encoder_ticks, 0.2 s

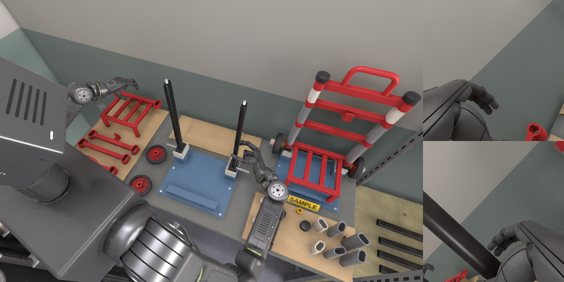R joints 4 32 -2 97 114 -57 12, 482 -173 204, -14 99 -4, 99 14 -1, 43, tips 13 11 105, 20 67 106, 6 67 105, -8 34 54, -18 33 48. L joints -12 41 20 123 58 -48 -11, 486 343 208, 49 -12 -87, -83 26 -50, 45, tips 12 -10 104, 19 -68 105, 5 -68 105, -8 -34 56, -18 -33 50. Torso joints 694. Base. Camera 71 -330 890, 47 31 -83, 54 -84 0
2096,2414,2028,3156,3344,1405,2180,43,13,11,105,20,67,106,6,67,105,-8,34,54,-18,33,48,1908,2520,2279,3442,2703,1503,1928,45,12,-10,104,19,-68,105,5,-68,105,-8,-34,56,-18,-33,50,694,0,0,2048

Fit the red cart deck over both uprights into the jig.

2100,2425,2039,3147,3356,1391,2180,43,13,12,105,20,67,106,6,67,105,-9,34,55,-18,33,49,1908,2538,2279,3433,2730,1499,1910,66,12,2,104,19,-81,105,5,-81,105,-8,-34,56,-18,-33,50,694,0,0,2048
